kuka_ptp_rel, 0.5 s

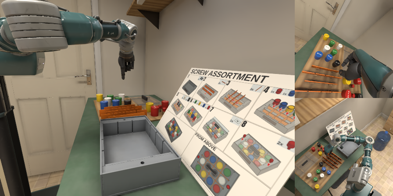R joints 85 68 -76 108 114 -67 -36, 480 -176 1090, 0 4 -100, 28 96 4, 4, tips 15 33 125, 16 60 126, 6 44 75, -10 40 67, -22 39 60. Torso joints 738. Base. Camera 284 -881 1162, 42 88 -25, 91 -42 3

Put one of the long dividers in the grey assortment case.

PTP_REL {A1 -8.22, A2 -1.24, A3 -1.19, A4 -2.49, A5 1.46, A6 1.19, A7 -15.19}
